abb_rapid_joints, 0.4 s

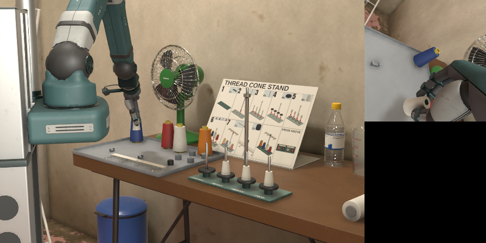R joints -68 37 115 -11 -20, 268 513 874, 22 -2 -98, 11 99 1, 15, tips 15 32 124, 23 64 125, 6 61 125. Torso joints 643. Base. Camera 114 -1384 1233, 17 97 -19, 99 -17 0
MoveAbsJ [-67.6,37.1,114.8,-11.2,-20.0], vmax, fine, tool0;
g_MoveTo 15.0;
Set_thumb [15.2,32.5,123.8];
Set_index [23.4,63.8,124.8];
Set_middle [6.2,61.2,125.1];
Set_torso [643.2];
Set_base [0.0,0.0,0.0];

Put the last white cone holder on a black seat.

MoveAbsJ [-60.8,26.7,130.4,-15.8,-19.9], vmax, fine, tool0;
g_MoveTo 0.5;
Set_thumb [15.5,41.2,121.1];
Set_index [22.7,59.4,123.5];
Set_middle [6.1,57.2,123.5];
